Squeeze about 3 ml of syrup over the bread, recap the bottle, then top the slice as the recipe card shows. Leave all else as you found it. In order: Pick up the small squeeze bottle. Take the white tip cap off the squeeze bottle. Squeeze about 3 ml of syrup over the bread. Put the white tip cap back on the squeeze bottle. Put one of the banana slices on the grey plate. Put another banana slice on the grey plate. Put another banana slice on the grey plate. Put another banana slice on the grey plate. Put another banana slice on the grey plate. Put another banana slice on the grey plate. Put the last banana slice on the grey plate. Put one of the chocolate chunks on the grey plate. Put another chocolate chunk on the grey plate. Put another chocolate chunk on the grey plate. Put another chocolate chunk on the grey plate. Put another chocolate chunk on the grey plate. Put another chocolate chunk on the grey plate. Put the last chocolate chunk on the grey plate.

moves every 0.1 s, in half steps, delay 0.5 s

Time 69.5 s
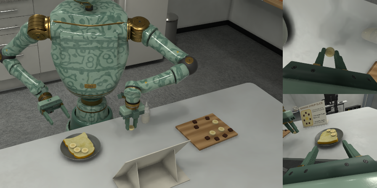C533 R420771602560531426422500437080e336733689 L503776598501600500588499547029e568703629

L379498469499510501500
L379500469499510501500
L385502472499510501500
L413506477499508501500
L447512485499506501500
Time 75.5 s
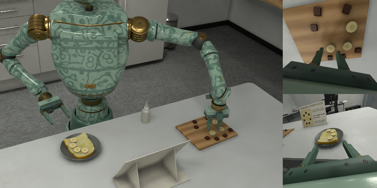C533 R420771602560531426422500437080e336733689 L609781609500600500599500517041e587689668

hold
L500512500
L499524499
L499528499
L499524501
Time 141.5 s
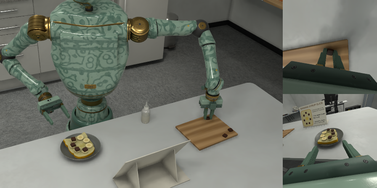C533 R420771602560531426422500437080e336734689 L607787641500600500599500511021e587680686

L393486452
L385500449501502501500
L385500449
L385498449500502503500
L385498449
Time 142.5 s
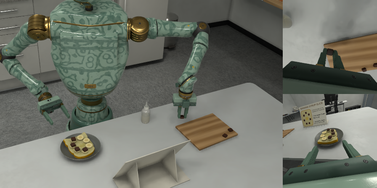C533 R420771602560531426422500437080e336733689 L567775622500600500600500509021e588681681

L388498449500502500500
L386500451
L386498451
L385498449
L385498449499502501500
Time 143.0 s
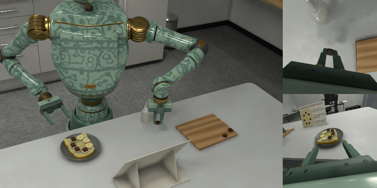C533 R420771602560531426422500437080e336734689 L536775608500600500600500507021e585694658

L385500449
L386498451500502500500
L386498451
L386498448500502503500
L389500451
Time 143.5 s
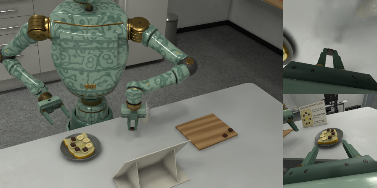C533 R420771602560531426422500437080e336734689 L504775594501600500600499506021e568704630

L395502453499502501500
L420508464
L452512478499502501500
L480508489
hold
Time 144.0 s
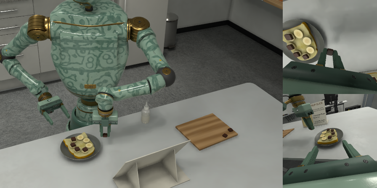C533 R420771602560531426422500437080e336734689 L470775578500600501600500504021e535708607

hold
hold
hold
hold
hold
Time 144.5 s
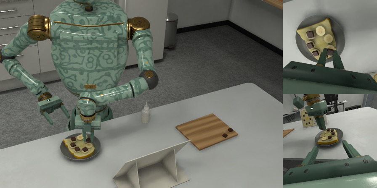C533 R420771602560531426422500437080e336734689 L458777573500600500600500503021e521710604

L503500500
hold
hold
hold
hold
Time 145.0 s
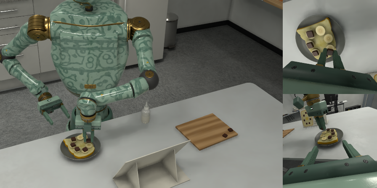C533 R420771602560531426422500437080e336734689 L458777573500600500600500503021e522710604

hold
hold
hold
hold
L501510501
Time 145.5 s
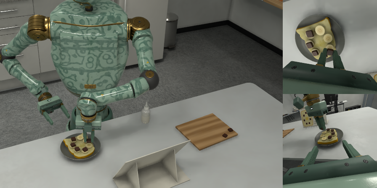C533 R420771602560531426422500437080e336734689 L459777573500600500600500503021e522710604

L501520501
L499524501
L500520500
L500514500
L500508500500500500505
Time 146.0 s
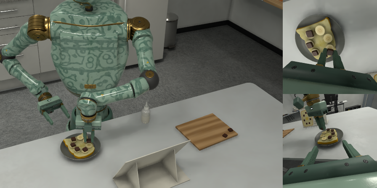C533 R420771602560531426422500437080e336734689 L459778573500600500600500503021e522710604

hold
hold
hold
L501496501
L504480501500502500500
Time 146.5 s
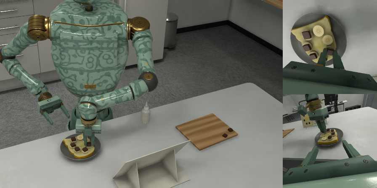C533 R420771602560531426422500437080e336734689 L459783573500600500600500503021e521713605

L516466504500506500500
L555468512500510500500
L596480518500514500505
L618492522500516500500
L623498525500516500500
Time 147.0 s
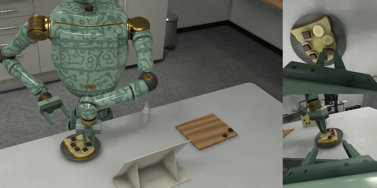C533 R420771602560531426422500437080e336734689 L459782573500600500600500503026e521713605

L625500527500516500500
L623502525500516500500
L626502525501516499500
L626500525501516499500
L623500525500516500500
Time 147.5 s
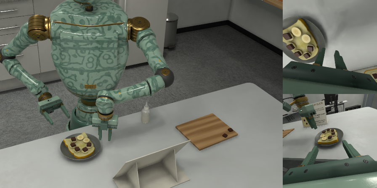C533 R420771602560531426423500437080e336734689 L480776577500600500600500491031e539709609

L623500525499516499500
L623500525500516497500
L625500524501516499500
L623502522500516500500
L622500524499518499500
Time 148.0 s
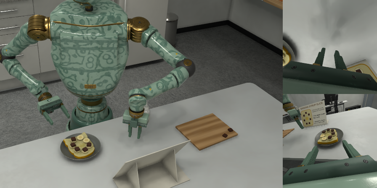C533 R420771602560531426423500437080e336734689 L514776584499600500597500476031e566705627

L623500525499518499500
L623500525501516499500
L623500522501516499500
L623500522499516499500
L622500524499516499500
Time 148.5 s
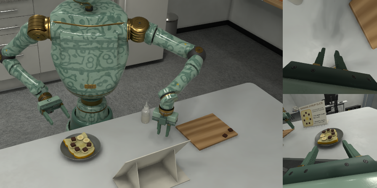C533 R420771602560531426423500437080e336734689 L548777591499600500592500461031e581699648

L623500525499518499500
L623500525499518499500
L625500524500516497500
L619504524501516499500
L611508521500516500500
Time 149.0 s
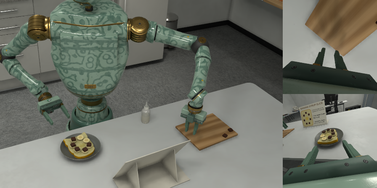C533 R420771602560531426423500437080e336734689 L581776597500600500585500448031e586692662

L579518516499514499500
L544526509500510497500e491516475
L517518503500506497500
hold
hold
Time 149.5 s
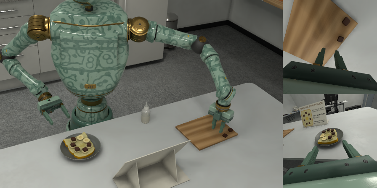C533 R420771602560531426422500437080e336734689 L615777604499600500576501435031e586692664

hold
L500500500
hold
hold
hold
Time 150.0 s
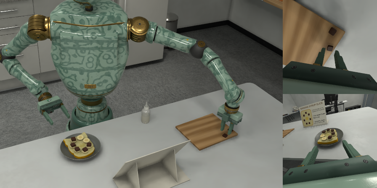C533 R420771602560531426422500437080e336734689 L623781606500600500572500430031e584696659

L500512500
L501524499500498500500
L501528499
L500524500
L500516500
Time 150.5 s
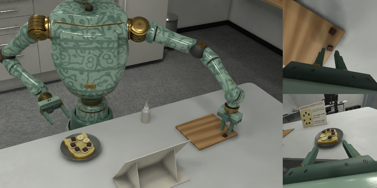C533 R420771602560531426422500437080e336734689 L624781606500600500572500431031e584696659

L500508500500500500488
hold
hold
L499500501
L499498501
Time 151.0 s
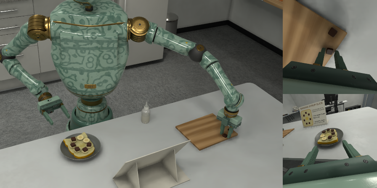C533 R420771602560531426422500437080e336734689 L624787606500600500573500431031e583699656

L500480500
L496458499500498500500
L467442496500496500500
L433436494500496500500
L402458491500494500500
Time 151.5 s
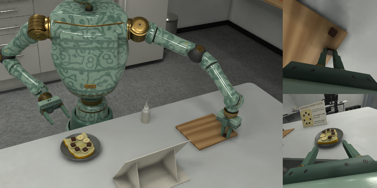C533 R420771602560531426422500437080e336734689 L624787606500600500573500431020e583700656

L381484487501494501500
L373498488500496503500
L373500488500496503500
L370500488501494501500
L371500486501494501500
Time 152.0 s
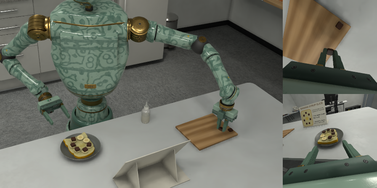C533 R420771602560531426422500437080e336734689 L614775605501600500575499433020e586692663

L371500486500496503500
L373500488500496503500e491516461
L374500489501496501500
L375498488501494501500
L375500488501494501500
